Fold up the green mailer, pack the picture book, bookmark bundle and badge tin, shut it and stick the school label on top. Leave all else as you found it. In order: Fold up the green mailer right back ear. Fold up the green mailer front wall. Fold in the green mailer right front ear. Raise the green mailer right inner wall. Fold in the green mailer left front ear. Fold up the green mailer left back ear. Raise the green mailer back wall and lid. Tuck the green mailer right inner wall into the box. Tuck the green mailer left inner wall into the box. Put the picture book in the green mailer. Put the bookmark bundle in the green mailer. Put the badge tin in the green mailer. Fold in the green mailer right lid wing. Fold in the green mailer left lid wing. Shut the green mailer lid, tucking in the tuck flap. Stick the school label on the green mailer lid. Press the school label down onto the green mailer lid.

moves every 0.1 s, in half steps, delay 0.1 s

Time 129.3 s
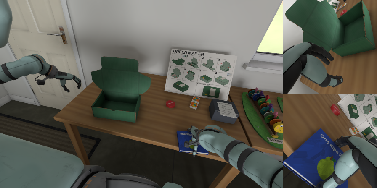C536 R565635351501600504510496599081t513478597i518601597m503601598e575559261 L414600405509599511414514451040t513487604i518435605m504435605e330572348

Rt501512505i499488505m500495502
hold
Rt501513505i500487505
Rt501514506i500486506m500494502
R499498497
R499494497t501516506i499485506
R499490497
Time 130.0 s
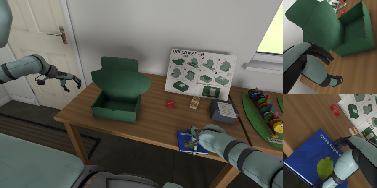C536 R565635351501600504510496599081t513479597i518600598m503600599e575559261 L414600405509599511414514451040t513487604i518435605m504435605e330572348

R499486497t501518506i499484505m500493501
R499482497
R499482497t500520507i500483506m500493502
R498488499
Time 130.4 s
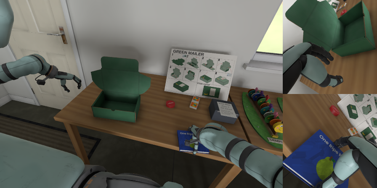C536 R565632351501600503510497599081t514479597i517599598m503599599e575557261 L414600405509599512414514451040t513487604i518435605m504435605e330572348

Rt500522507i500482506m500492502
hold
Rt501524507i499480506m500491502
R498492499
R495478509t501525507i499479506m500490502
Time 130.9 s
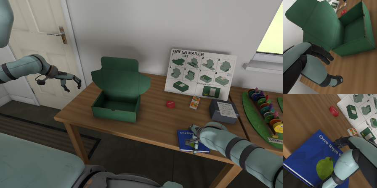C536 R565632351501600503510497599081t513480598i518599598m503599599e575556261 L414600405509599511414514451040t513487604i518435605m504435605e330572348

R489464519500498500500
R473458526500490500500
R454456532500480500500
R438456536500472500500
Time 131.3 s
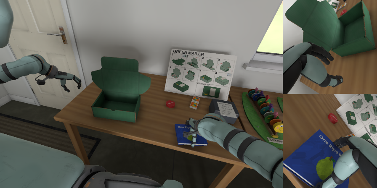C536 R561625356501600503505497600081t513480598i518599598m503599599e575556263 L414600405509599512414514451040t513487604i518435605m504435605e330572348

R426458541500466500500
R422458543502464501500
R422458540502464501500
R422458540500464500500
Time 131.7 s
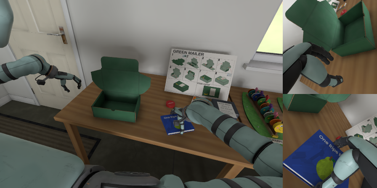C536 R543615366500600503476497597081t513481598i518599598m503599599e575562274 L414600405509599511414514451040t513487604i518435605m504435605e330572348

R422458540500464500500
R421462542502464501500
R421468542502464501500
R422474540500464500500
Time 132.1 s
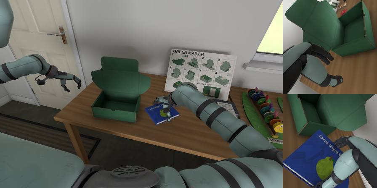C536 R528608375499600503453497588081t514481598i518599598m503599599e573567285 L414600405509599512414514451040t513487604i518435605m504435605e330572348

R422478540500464500500
R422486540501464503500
R422494540502466501500
R422502540502466501500t499524507i499478506m501490502
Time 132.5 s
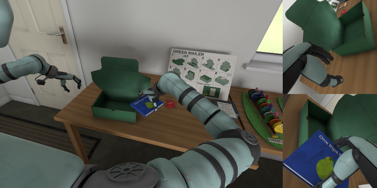C536 R510605384498600502430497572081t514481598i518599598m503599599e566572303 L414600405509599511414514451040t513487604i518435605m504435605e330572348

R422504540502464501500
R424508540500464500500
R424508540500466500500
R422508540502466501500
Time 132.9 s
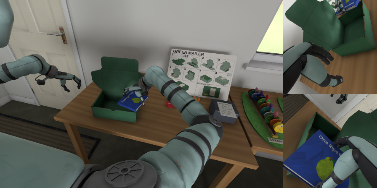C536 R493607394497600501413497550081t512480598i518599598m504599599e553575319 L414600405509599511414514451040t513487604i518435605m504435605e330572348

R422510540502464501500
R424510540503464499500t502524507
R430508538503468499500
R458502522502482501500
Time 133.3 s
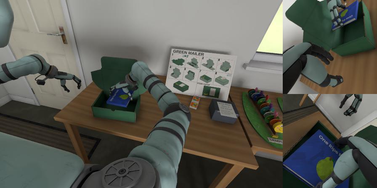C536 R475610403497600501403497524081t513480598i518599598m504599599e534577333 L414600405509599511414514451040t513487604i518435605m504435605e330572348

R486498504502494501500
hold
hold
hold
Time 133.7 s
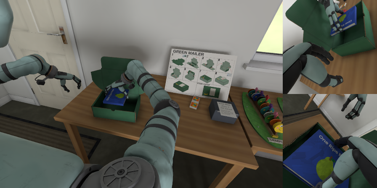C536 R472611405496600501402496518081t513480598i518599598m504599599e526576337 L414600405509599512414514451040t513487604i518435605m504435605e330571348

hold
R502496497
R505496496
hold
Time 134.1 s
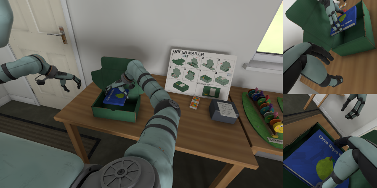C536 R472611405496600501402496518081t513480598i518599598m504599599e527576337 L414600405510599511414514451040t513487604i518435605m504435605e330572348

Rt502523507i499478506m500489502
hold
hold
R499530497
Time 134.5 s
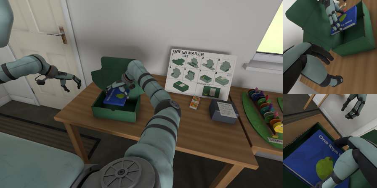C536 R472611405496600501402496518081t514480598i518599598m504599599e527576337 L414600405509599511414514451040t513487604i518435605m504435605e330572348

R500562496
R502570497
R501564498
R502552497t499523507
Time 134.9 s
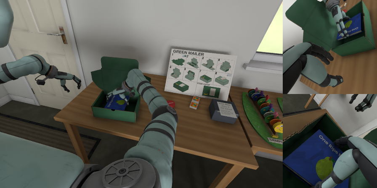C536 R472624405496600501402496518081t514480598i518599598m504599599e525582336 L414600405509599511414514451040t513487604i518435605m504435605e330572348

R500540496
R500528496
R502516497
R502506497
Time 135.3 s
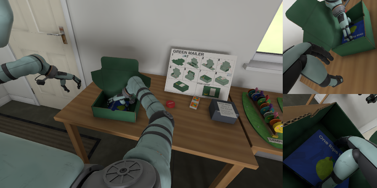C536 R472633405496600501402496518081t514480598i518599598m504599599e523587335 L414600405509599511414514451040t513487604i518435605m504435605e330572348

Rt499520506i499480506m500491502
Rt499516506i499482506m500492503
Rt499511505i499487505m500494502
Rt500504502i500496502m500498501
Rt500500499i500500499m500500499
Rt499500499i500501499m500501498
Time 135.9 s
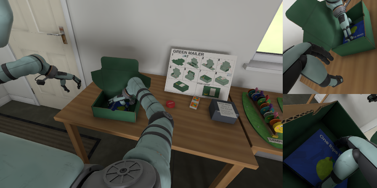C536 R472634405496600501402496518081t513479598i518600598m504600599e522587335 L414600405509599511414514451040t513487604i518435605m504435605e330572348

Rt500498498i500501499m500501498
hold
Rt500497498i500502499m500502498
Rt500494495i500504496m500505496
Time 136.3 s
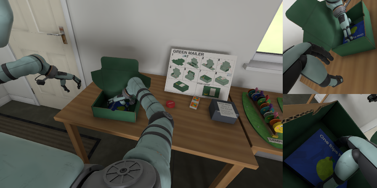C536 R472634405496600501402496518081t513477596i518602596m504602597e522587335 L414600405509599511414514451040t513487604i518435605m504435605e330572348

Rt500495496i500504497m500506497
Rt500497498m500503499
Rm500501500
hold
hold
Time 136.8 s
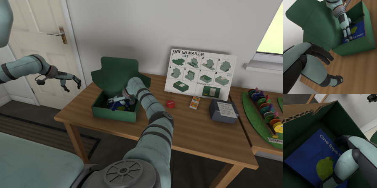C536 R472634405496600501402496518081t513472592i518606593m504607594e522587335 L414600405509599511414514451040t513487604i518435605m504435605e330572348

R502466497
R502432497
R502410497
R505400496500502500500
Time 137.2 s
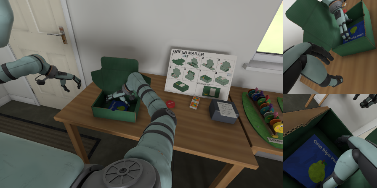C536 R472624405496600501402496519081t513472592i518606593m504607594e524584335 L414600405509599511414514451040t513487604i518435605m504435605e330572348

R514406487500510500500e532454500
R528418479501516503500e550462489
R544432472501524503500
R555444465501532503500
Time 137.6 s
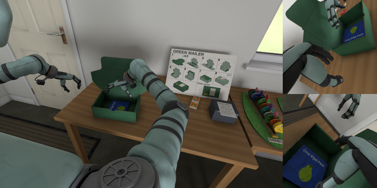C536 R478604401496600503405496530081t513472592i518606593m504607594e537574333 L414600405510599511414514451040t513487604i518435605m504435605e330572348

R560450460502536504500
R560450460502536504500
R560444460502536504500
R559440462500536504500
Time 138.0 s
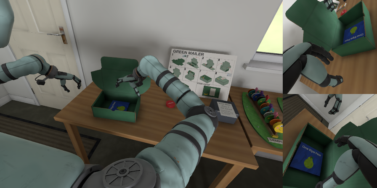C536 R491592393495600507417492556081t513472592i518606593m504607594e553568321 L414600405510599511414514451040t513487604i518435605m504435605e330572348

R559434462500534504500
R559428462501534503500
R558424464502534501500
R556420463502534504500
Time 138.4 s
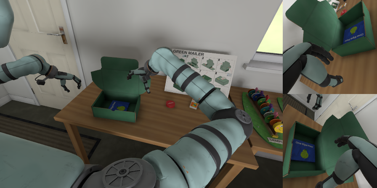C536 R502579387495599509433490573081t513472592i518606593m504607594e562561312 L414600405509599511414514451040t513487604i518435605m504435605e330572348

R556416463502534504500
R555414465501534503500
R555414465501534503500
R552420465502530501500
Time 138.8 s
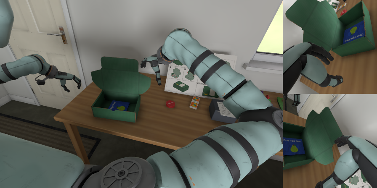C536 R516559378495599512458487590081t513472592i518606593m504607594e569546297 L414600405509599511414514451040t513487604i518435605m504435605e330572348

R531450478502518501500
R509482492
hold
hold
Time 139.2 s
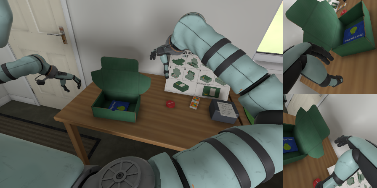C536 R520553376495599514465486593081t513472592i518606593m504607594e569542293 L414600405509599512414514451040t513487604i518435605m504435605e330572348

hold
hold
hold
hold
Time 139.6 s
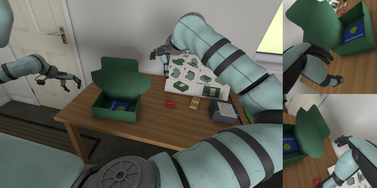C536 R520553376495599513465486593081t513472592i518606593m504607594e569542293 L414600405509599512414514451040t513487604i518435605m504435605e330572348

R498498499
hold
hold
hold
B502497503
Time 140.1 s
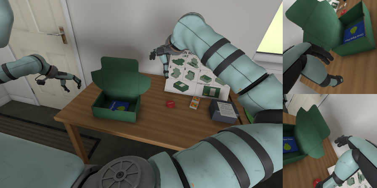C536 R520553376495599513465486593081t513472592i518606593m504607594e569542293 L414600405509599511414514451040t513487604i518435605m504435605e330572348

B509489511
B519479523
B528469534
B534462542
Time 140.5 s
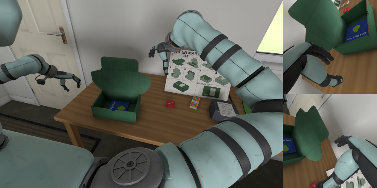C536 R521552383495599514460486591081t513472592i518606593m504607594e574543301 L413600407509599512416514447040t513487604i518435605m504435605e333572347

B538458546
B539457547
B536460545
B531465539
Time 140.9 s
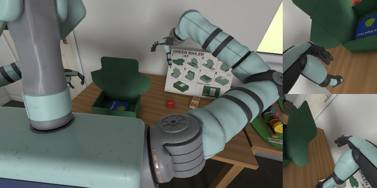C536 R526553407493599512448486584081t513472592i518606593m504607594e587543331 L416600416507599513425514436040t513487604i518435605m504435605e343572344

B523473529
B514484517
hold
hold
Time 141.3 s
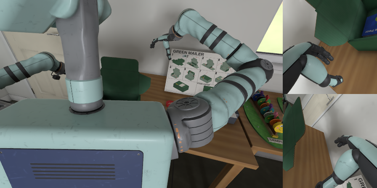C536 R526553420492599511442486580081t513472592i518606593m504607594e594542352 L416600420506599513430513430040t513487604i518435605m504435605e349571342

hold
hold
hold
hold
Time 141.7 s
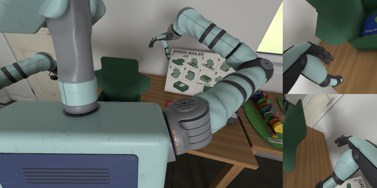C536 R525553418492599512442486580081t513472592i518606593m504607594e594542352 L415600419506599514430514430040t513487604i518435605m504435605e349572342

hold
hold
hold
hold
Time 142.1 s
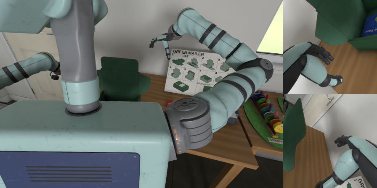C536 R525553419492599512442486580081t513472592i518606593m504607594e594542352 L415600419506599514430514430040t513487604i518435605m504435605e349572343

R533530503498494499500t500502501
R566562505498488496500t500505503i500496502m500498501
R579570506498486496500t500502502i500498502m500498502
R578570505498486496500t500503503i500496504m500495504
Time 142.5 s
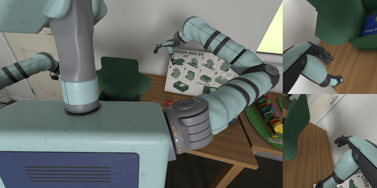C536 R534562420493599510437488577081t513474594i518604594m504606595e598545348 L415600420506599514430514430040t513487604i518435605m504435605e349572343

R577570507498486496500t500502502i500496503m500495504
R575570506496486495500t500503502i500494504m500495504
R575572506496486495500m500496503
R575572506498486496500t500502501i500495503m500495503
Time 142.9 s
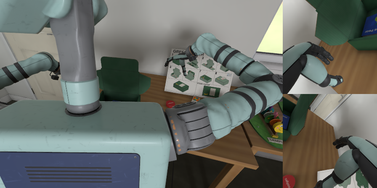C536 R551578422494600507429491570081t513477596i518600598m504600599e602550340 L415600419506599514430514430040t513487604i518435605m504435605e349572342

R575570506498486496500t500503502
R575570506496486495500t500503502i500496503m500495503
R575570506497486494500t500504502i500497502m500497502
R575570506499486495500i500496502m500496502
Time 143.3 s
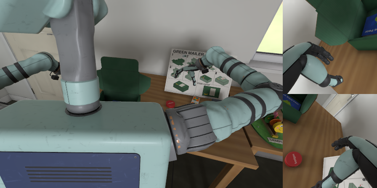C536 R570597424496600503421495561081t513481599i518595601m504595603e603559338 L415600419506599514430514430040t513487604i518435605m504435605e349572343

R575570506498486496500t500503502
R573570505496486495500t500503502i500496502m500496502
R575570506497486494500t500503502
R568564506499486495500t500506502
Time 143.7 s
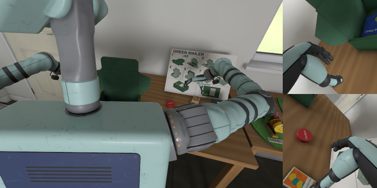C536 R585611425498600501415498553081t513484601i518591603m504591605e602566342 L415600419506599514430514430040t513487604i518435605m504435605e349572343

R539538504t500509503i500495502m500497501
R512508500t500502501i500499500m500499500
R499496497499500497500t500507501i500496501m500497500
R498494496499500497500t500499500i500502500m500501500
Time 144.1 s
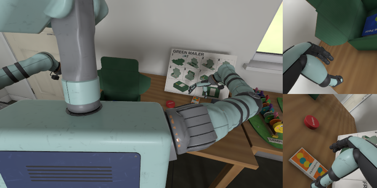C536 R593619426499600500412499548081t513491603i518587605m504588605e598572347 L415600419506599514430514430040t513487604i518435605m504435605e349572342

hold
hold
hold
hold
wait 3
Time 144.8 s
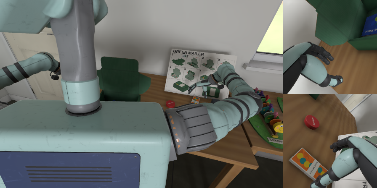C536 R593619426500600500412500548081t513490603i518589604m504589606e598571347 L415600420506599514430514430040t513487604i518435605m504435605e349572343

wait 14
R501508498t500503501i500497501m500497500
R501520498t500506501i500494501
R499522497m500496500
R499522497t500506501i500494501m500496500
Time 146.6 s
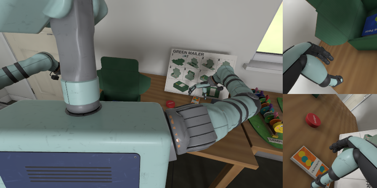C536 R593622426500600500412500548080t513494604i518584605m504587606e598573347 L415600420506599514430514430040t513487604i518435605m504435605e349572343

R499522497m500496500
R501522498t500504500i500496500m500496500
R501522498m500496500
R498524499t499500500i500501500m499500500
